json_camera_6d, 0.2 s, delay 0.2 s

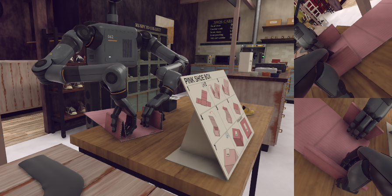R -114 127 802, -33 94 -4, 75 29 59, 25, tips 17 29 123, 26 70 123, 6 72 123, -15 70 121. L 32 108 956, 1 98 21, 82 -13 56, 96, tips 17 13 122, 29 -107 123, 6 -108 124, -18 -107 121. Base. Camera 1119, 1 -98 -20
{"right": {"position": [-0.114, 0.127, 0.802], "rotation": [-0.565, -0.166, 0.808, 0.755, 0.290, 0.588], "gripper": 0.025, "thumb": [0.017, 0.029, 0.123], "index": [0.026, 0.070, 0.123], "middle": [0.006, 0.072, 0.123], "ring": [-0.015, 0.070, 0.121]}, "left": {"position": [0.032, 0.108, 0.956], "rotation": [-0.571, -0.171, 0.803, 0.821, -0.129, 0.556], "gripper": 0.096, "thumb": [0.017, 0.013, 0.122], "index": [0.029, -0.107, 0.123], "middle": [0.006, -0.108, 0.124], "ring": [-0.018, -0.107, 0.121]}, "base": [0.000, 0.000, 0.000]}

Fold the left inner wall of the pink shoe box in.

{"right": {"position": [-0.114, 0.133, 0.802], "rotation": [-0.565, -0.174, 0.807, 0.749, 0.302, 0.590], "gripper": 0.007, "thumb": [0.021, 0.061, 0.110], "index": [0.025, 0.058, 0.121], "middle": [0.006, 0.066, 0.122], "ring": [-0.015, 0.067, 0.120]}, "left": {"position": [0.033, 0.114, 0.957], "rotation": [-0.570, -0.182, 0.801, 0.821, -0.152, 0.550], "gripper": 0.096, "thumb": [0.017, 0.013, 0.122], "index": [0.029, -0.107, 0.124], "middle": [0.006, -0.109, 0.125], "ring": [-0.018, -0.107, 0.121]}, "base": [0.000, 0.000, 0.000]}
